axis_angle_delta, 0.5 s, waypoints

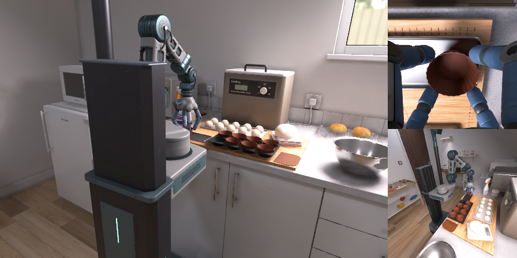R 394 123 910, 0 0 -100, 75 66 0, 66, tips 0 -42 157, 41 0 158, 0 43 158, -42 0 158. Base. Camera -632 -446 1281, 85 43 -31, 46 -89 2

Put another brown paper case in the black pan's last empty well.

position: -0.3 -1.8 3.6; gripper: 5.0; thumb: 0.0 0.3 0.0; index: -0.2 0.0 -0.1; middle: 0.0 -0.4 -0.2; ring: 0.2 0.0 -0.1
